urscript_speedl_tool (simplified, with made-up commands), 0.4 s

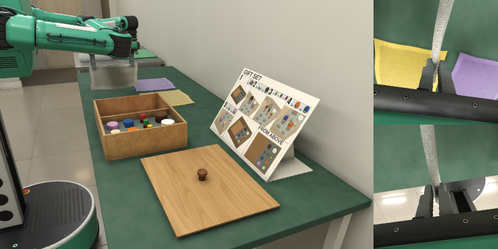R -479 347 1443, 1 100 1, 39 0 -92, 10. L -293 347 1515, -1 100 0, -38 0 92, 9. Base. Camera 544, 1 42 91, 100 -1 0

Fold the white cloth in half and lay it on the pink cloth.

right: speedl(in_tool([-0.001, 0.001, 0.000, 0.00, 0.00, 0.00]), a=5)
right: rq_move(243)
left: speedl(in_tool([0.000, -0.001, -0.001, 0.00, 0.00, 0.00]), a=5)
left: rq_move(244)
set_base([0.024, -0.259, 0.001])
